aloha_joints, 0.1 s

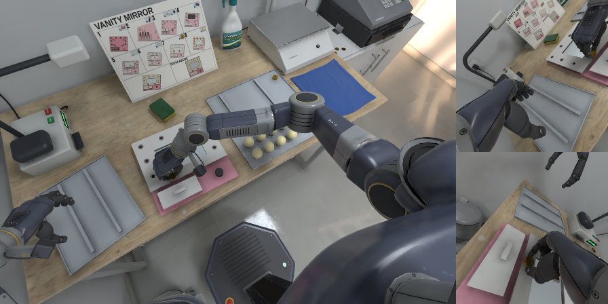R joints 6 64 -86 73 77 -50 -20, 447 143 924, 0 0 -100, 12 99 0, 8, tips 11 31 124, 18 62 125, 7 45 63, -10 43 55, -22 42 50. L joints 91 54 -61 101 71 -86 -25, 416 422 1043, 0 0 -100, -94 33 0, 74, tips 15 -2 125, 21 -91 126, 4 -91 125, -13 -92 122, -28 -94 108. Torso joints 657. Base. Camera 153 118 1611, 37 -24 -90, -49 -87 3
[1.591, 0.936, -1.062, 1.763, 1.248, -1.508, -0.439, 0.78, 0.015, -0.002, 0.125, 0.021, -0.091, 0.126, 0.004, -0.091, 0.125, -0.013, -0.092, 0.122, -0.028, -0.094, 0.108, 0.100, 1.123, -1.508, 1.272, 1.337, -0.878, -0.357, 0.08, 0.011, 0.031, 0.124, 0.018, 0.062, 0.125, 0.007, 0.045, 0.063, -0.010, 0.043, 0.055, -0.022, 0.042, 0.050, 0.657, 0.000, 0.000, 0.000]

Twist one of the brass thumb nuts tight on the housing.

[1.591, 0.936, -1.062, 1.762, 1.248, -1.508, -0.440, 0.78, 0.015, -0.003, 0.125, 0.021, -0.091, 0.126, 0.004, -0.091, 0.125, -0.013, -0.092, 0.122, -0.028, -0.094, 0.108, 0.098, 1.124, -1.511, 1.276, 1.324, -0.876, -0.331, 0.00, 0.026, 0.061, 0.112, 0.021, 0.035, 0.113, 0.007, 0.045, 0.063, -0.011, 0.042, 0.056, -0.022, 0.042, 0.050, 0.657, 0.000, 0.000, 0.000]
